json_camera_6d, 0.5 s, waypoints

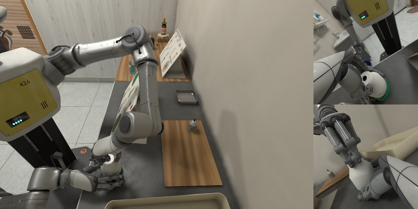R -194 265 645, 63 -12 77, 75 35 -56, 94, tips 13 18 138, 26 126 129, 7 130 132, -15 105 132. L -182 208 587, -4 75 66, 99 -4 11, 40, tips 14 -23 134, 26 -78 135, 7 -79 135, -11 -47 60. Camera 668, 4 -74 -67
{"right": {"position": [-0.194, 0.265, 0.645], "rotation": [0.200, -0.928, -0.315, 0.750, 0.352, -0.560], "gripper": 0.094, "thumb": [0.013, 0.018, 0.138], "index": [0.026, 0.126, 0.129], "middle": [0.007, 0.130, 0.132], "ring": [-0.015, 0.105, 0.132]}, "left": {"position": [-0.182, 0.208, 0.587], "rotation": [-0.108, -0.661, 0.743, 0.993, -0.043, 0.107], "gripper": 0.040, "thumb": [0.014, -0.023, 0.134], "index": [0.026, -0.078, 0.135], "middle": [0.007, -0.079, 0.135], "ring": [-0.011, -0.047, 0.060]}}

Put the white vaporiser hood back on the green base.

{"right": {"position": [-0.194, 0.267, 0.646], "rotation": [0.200, -0.928, -0.314, 0.752, 0.351, -0.559], "gripper": 0.079, "thumb": [0.016, 0.036, 0.136], "index": [0.026, 0.127, 0.128], "middle": [0.007, 0.130, 0.132], "ring": [-0.013, 0.087, 0.133]}, "left": {"position": [-0.181, 0.211, 0.588], "rotation": [0.835, -0.341, 0.432, 0.549, 0.572, -0.610], "gripper": 0.025, "thumb": [0.013, -0.053, 0.125], "index": [0.025, -0.068, 0.133], "middle": [0.007, -0.062, 0.129], "ring": [-0.011, -0.047, 0.060]}}
